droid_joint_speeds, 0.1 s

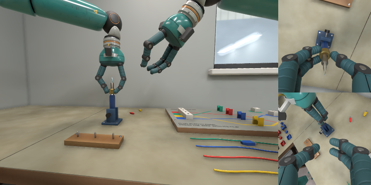R joints 101 53 -42 106 -86 74 -61, 515 19 184, 19 65 -74, 75 -58 -32, 19, tips 0 -19 146, 12 18 147, -12 17 146. L joints 127 60 -88 86 -72 90 153, 558 155 109, 0 1 -100, -18 98 1, 17, tips 0 20 145, 12 -15 146, -12 -13 147. Torso joints 394. Base. Camera 188 11 121, 99 12 -6, 12 -99 0

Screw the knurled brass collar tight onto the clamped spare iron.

[-0.02, 0.00, -0.01, 0.00, -0.01, -0.01, 0.00, 0.85, 0.000, 0.000, 0.000, 0.000, 0.000, 0.000, 0.000, 0.000, 0.000, -0.09, -0.03, 0.09, -0.02, -0.06, 0.04, -1.98, 0.94, 0.000, -0.051, -0.015, 0.000, 0.020, -0.015, 0.000, 0.031, -0.018, 0.007, 0.000, 0.000, 0.00]
